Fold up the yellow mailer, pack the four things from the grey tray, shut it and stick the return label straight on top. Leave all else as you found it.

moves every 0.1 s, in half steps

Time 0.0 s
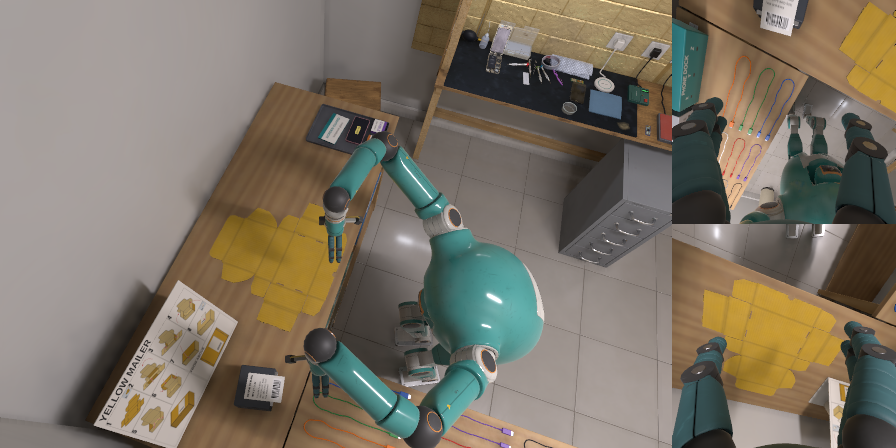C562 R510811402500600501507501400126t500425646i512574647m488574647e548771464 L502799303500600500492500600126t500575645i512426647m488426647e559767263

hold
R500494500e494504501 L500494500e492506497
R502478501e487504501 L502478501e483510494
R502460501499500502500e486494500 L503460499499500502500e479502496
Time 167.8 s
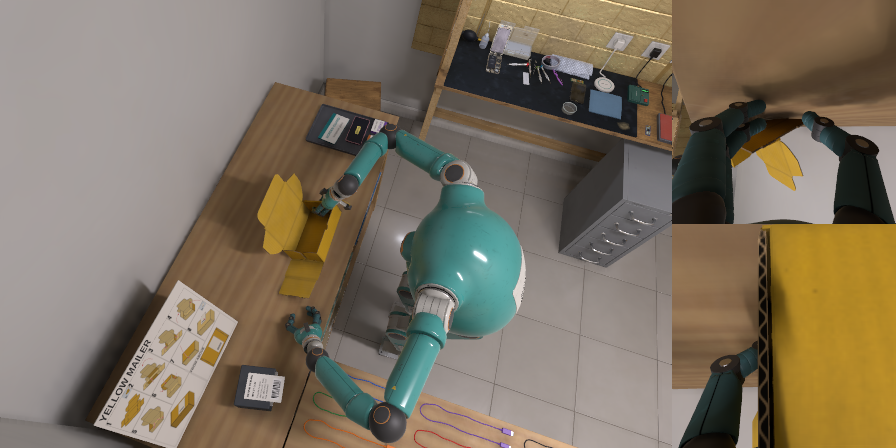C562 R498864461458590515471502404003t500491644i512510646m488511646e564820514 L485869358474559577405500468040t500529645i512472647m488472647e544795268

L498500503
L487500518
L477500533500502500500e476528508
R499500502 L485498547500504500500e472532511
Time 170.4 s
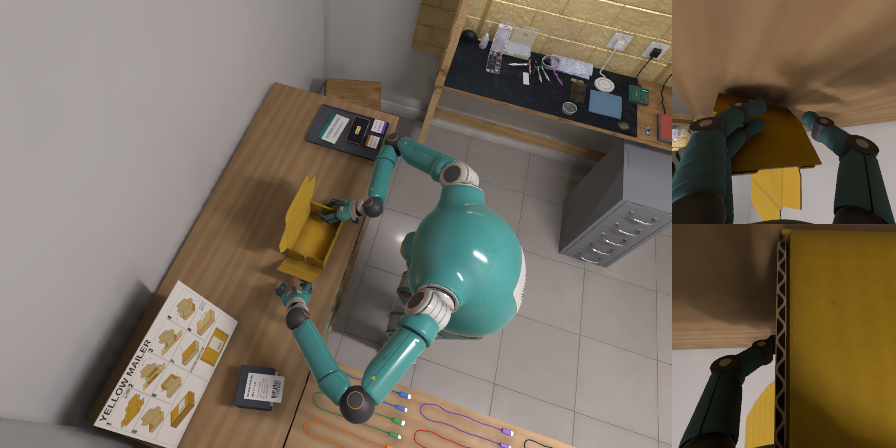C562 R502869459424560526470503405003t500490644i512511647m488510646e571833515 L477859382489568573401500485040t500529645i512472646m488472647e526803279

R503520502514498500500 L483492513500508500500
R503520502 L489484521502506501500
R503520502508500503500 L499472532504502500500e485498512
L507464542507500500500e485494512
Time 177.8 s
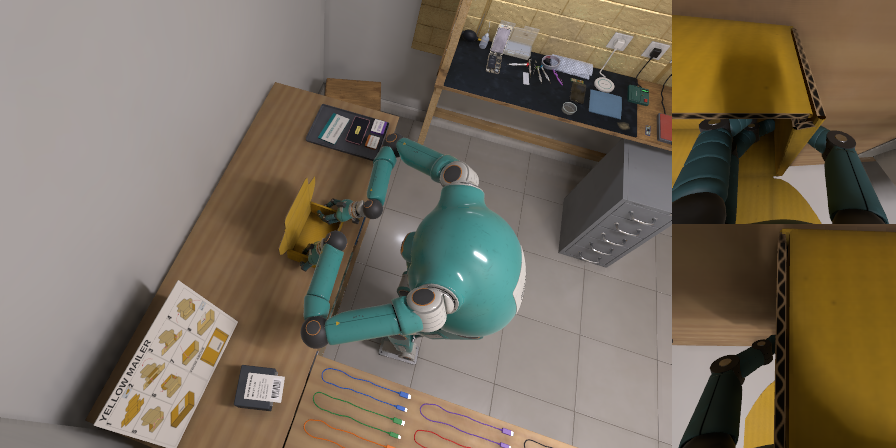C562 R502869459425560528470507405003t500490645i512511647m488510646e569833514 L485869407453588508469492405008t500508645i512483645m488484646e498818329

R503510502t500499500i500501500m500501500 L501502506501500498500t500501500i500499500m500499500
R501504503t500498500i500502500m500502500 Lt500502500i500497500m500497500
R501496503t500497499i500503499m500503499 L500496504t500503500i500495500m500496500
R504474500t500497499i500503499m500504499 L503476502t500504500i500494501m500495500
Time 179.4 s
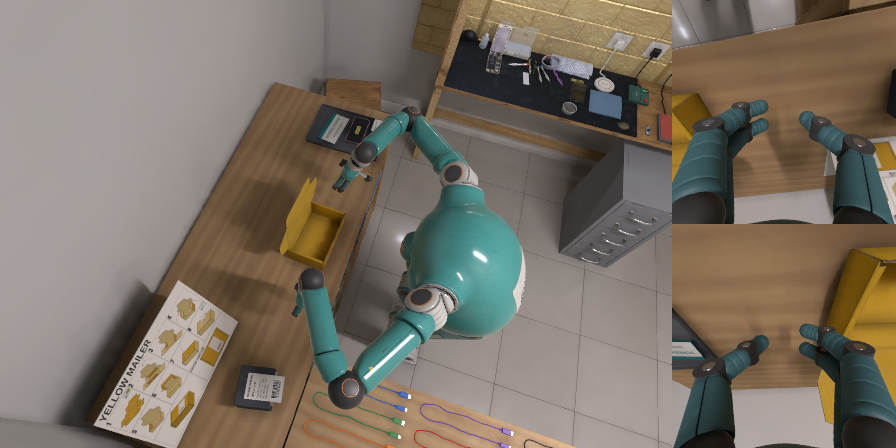C562 R518847479470594514465502406033t500474645i512525647m488525647e581811528 L488844359487599504449497414034t500526645i512475646m488475646e519793286

R517492560483506466500e528468515 L486488394492512479500
R518492558484506464500e520462513 L490490418493510484500
R518492561485504467500e518470509 L493494446495506490500
R523492576490502478500e538478514 L497498475497504493500
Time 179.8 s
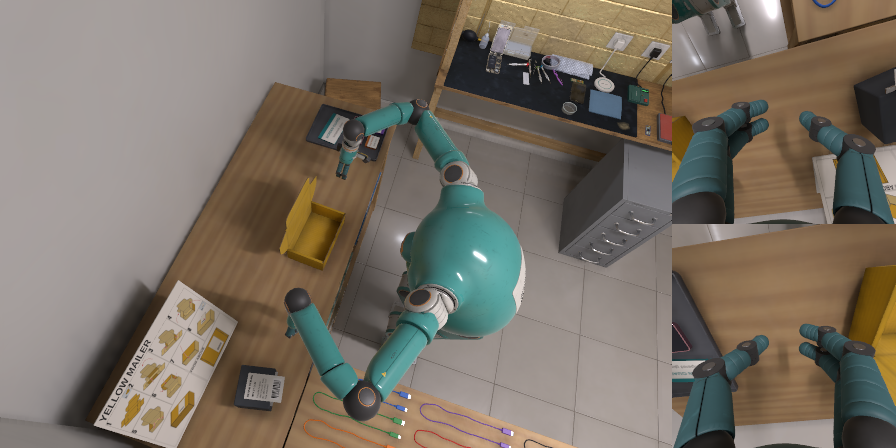C562 R523845494497600501462500408033t500474645i512525647m488525647e587805530 L485842341500600500442500418034t500526645i512475646m488475646e528786279

R530488592496502488500 L498498492
R536490600
R540488603
R540486603
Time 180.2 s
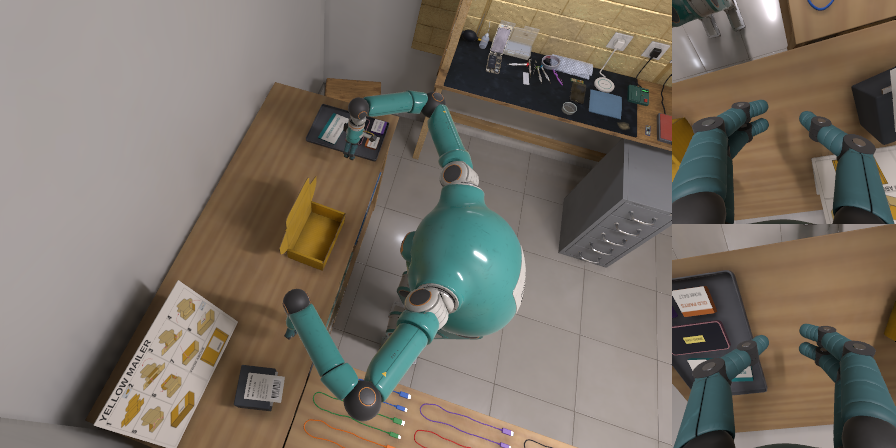C562 R532842515501600499461500408033t500474645i512525647m488525647e600798534 L485842341500600500442500419034t500526645i512475646m488475646e528786279

R537486603502500501500
R537486603
R537486603
R536486598
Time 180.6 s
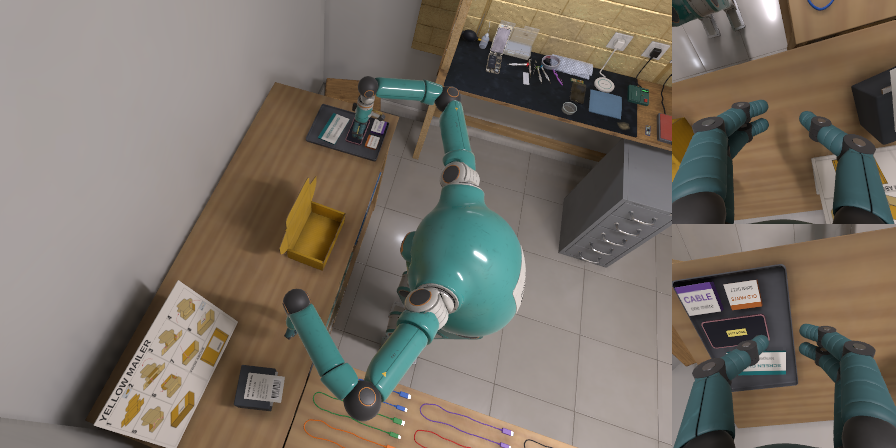C562 R539840535500600499461499408033t500474645i512525647m488525647e613792535 L485842341500600500442500419034t500526645i512475647m488475646e528786279

R531488586503500499500
R519492552
R506498518
hold
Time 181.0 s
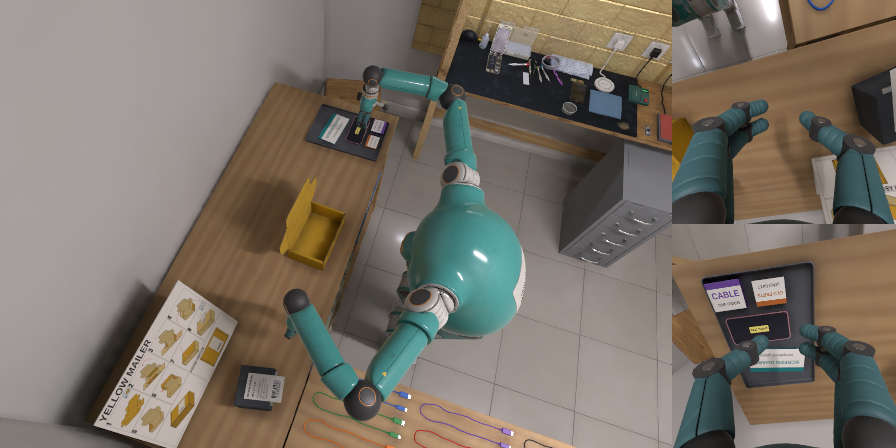C562 R543838547500600500461500408033t500474645i512525647m488525647e616789535 L485842341500600500442500419034t500526645i512475646m488475646e528786279

hold
hold
hold
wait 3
R500492500 L500494500
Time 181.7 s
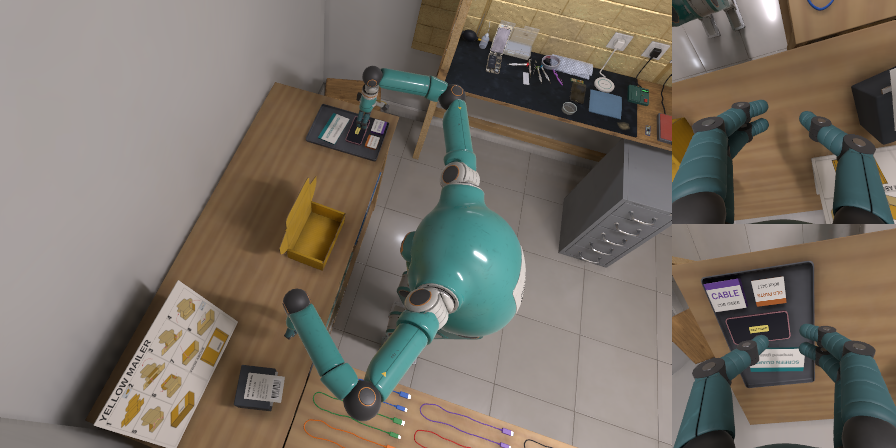C562 R543838546501600500461500408033t500474645i512525647m488525647e616789535 L485842341500600500442500419034t500526645i512475647m488475646e528786279

R500476500501500503500e503490499 L500478500501500503500e503490499
R500456500e503484499 L500458500e504484498
R503442499501500503500e498482499 L500442500501498503500e500480500
R503448499e498480496 L500448500e500480500
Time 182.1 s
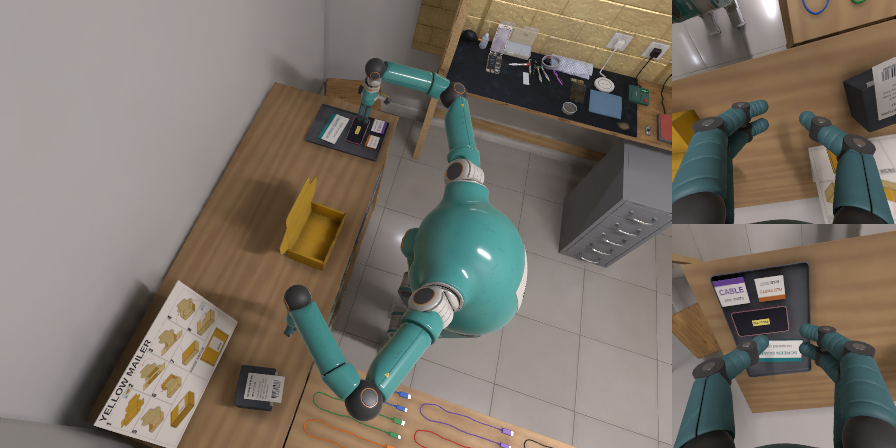C562 R543829546498600501461500408033t500474645i512525647m488525647e616786534 L485833341498600501442499418034t500526645i512475646m488475646e528783279

R502454501e496480495 L500456500500500500500e503480502
R500458500500500500500e493480493 L500458500e504482505
R500460500e492482490 L501460498500500500500e505486508
R500470500e490484486 L500468500e505492510
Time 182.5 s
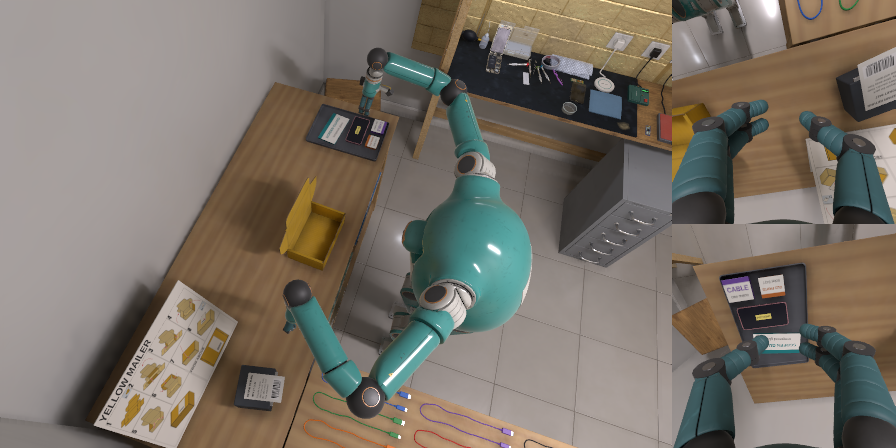C562 R543819546498600501461500408033t500474645i512525647m488525647e615782533 L485823341498600501442500418034t500526645i512475647m488475646e529779280

R500490500500500496500e487492483 L500488500499500497500e505500515
R497508501499500494500e485506486 L500506500499500494500e499512513
R497514501e489512495 L499514502498500496500
hold
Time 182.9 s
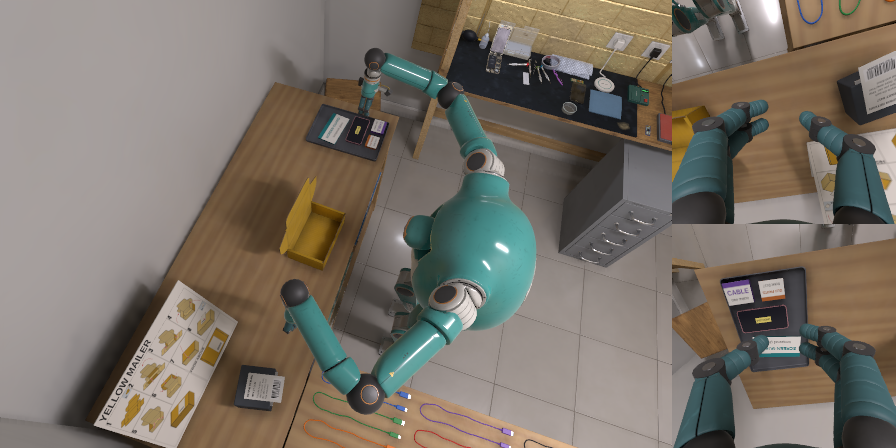C562 R543820546501600499461500408033t500474645i512525647m488525647e612782530 L485823341501600500442501418034t500526645i512475646m488475646e529781283

hold
hold
B501499500
L500498500 B508495500
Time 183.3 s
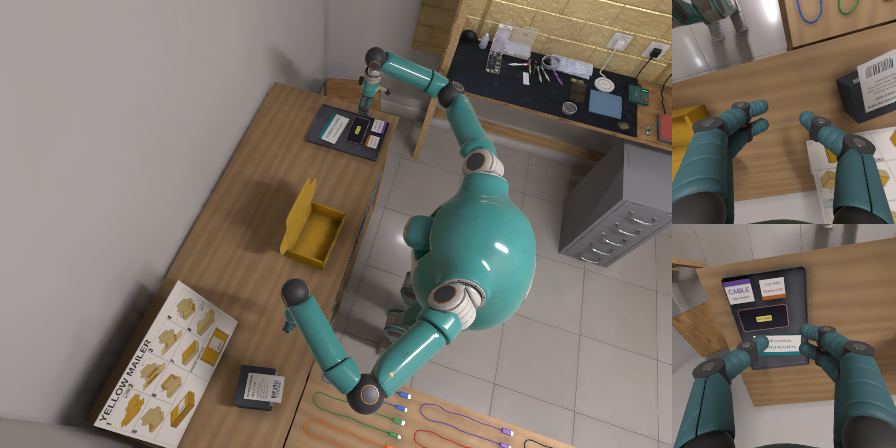C562 R543818546500600500461500408033t500474645i512525647m488525647e612782531 L485822341500600500442500418034t500526645i512475646m488475646e529780283

B519488501
B528482502
B529481502
B521487501
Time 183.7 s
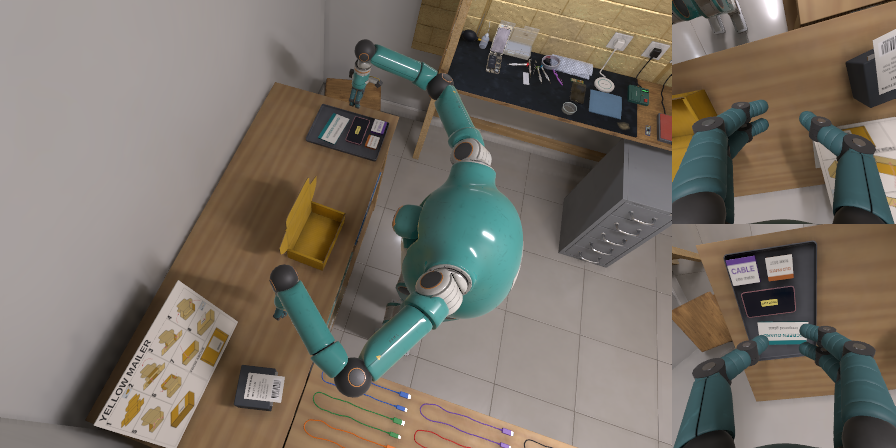C562 R533819558501600500462500408033t500474645i512525647m488525647e605782540 L476823352500600500443500418034t500526645i512475647m488475646e522780291

hold
hold
hold
hold
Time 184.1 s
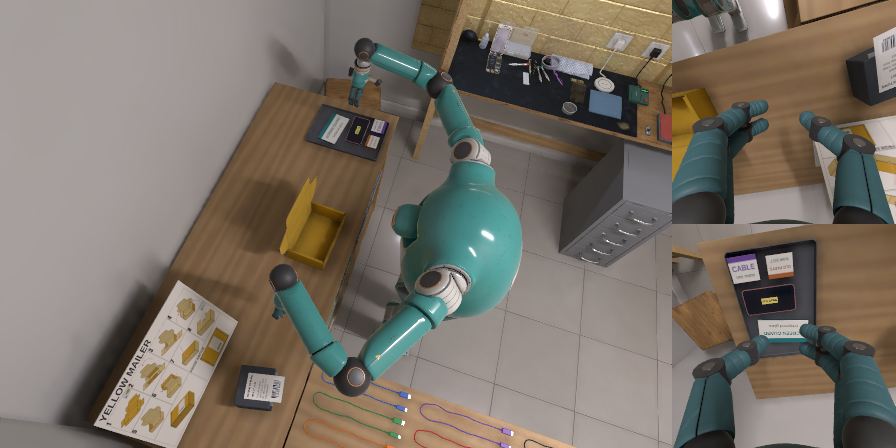C562 R534818556500600500462500408033t500474645i512525647m488525647e603782541 L477822350500600500443500418034t500526645i512475647m488475646e521780293

hold
hold
hold
hold
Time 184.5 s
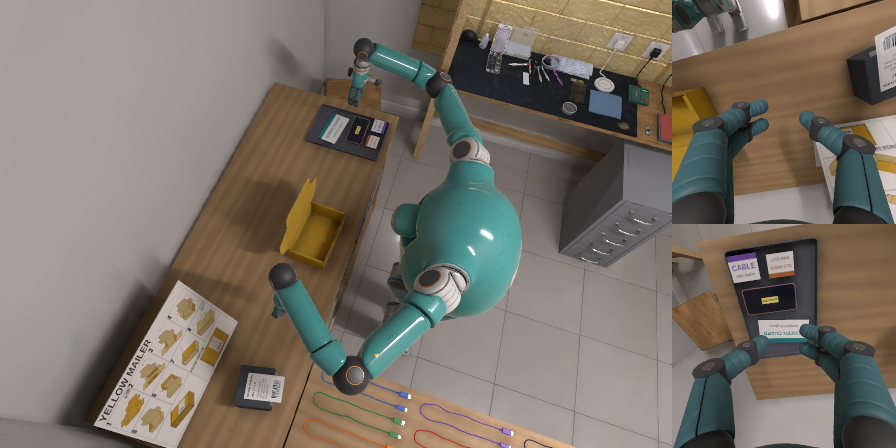C562 R533818557500600500462500408033t500474645i512525647m488525647e603782541 L477822351500600500443500418034t500526645i512475647m488475646e521780293

R500500500
hold
R497504501t500492500i500508500m500508500
R493510500t500483500i500516500m500517500
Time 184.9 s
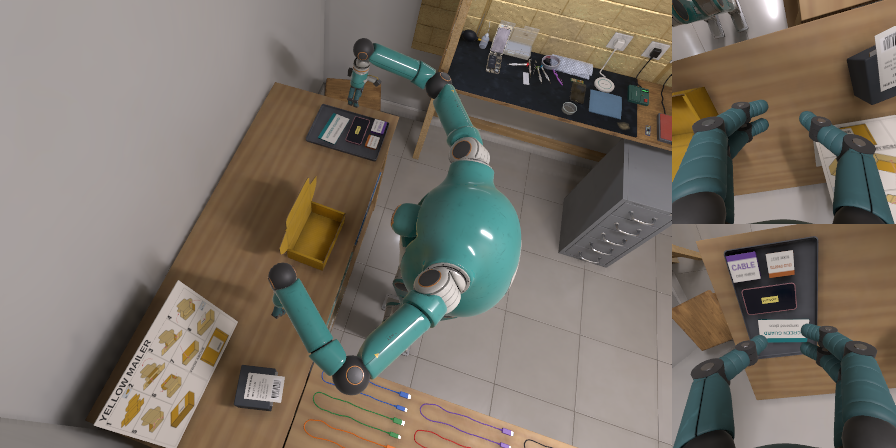C562 R533819557500600500462500408041t500470645i512529647m488528647e603782541 L477822351500600500443500418034t500526645i512475647m488475646e521780293

R488518500t500477500i500523500m500524500e494498499
R486522500t500474500i500527500m500527500e494496499
R487520501500502500500t500472500i500527500m500526500e494498499
R486522500t500473499i500526499m500526499
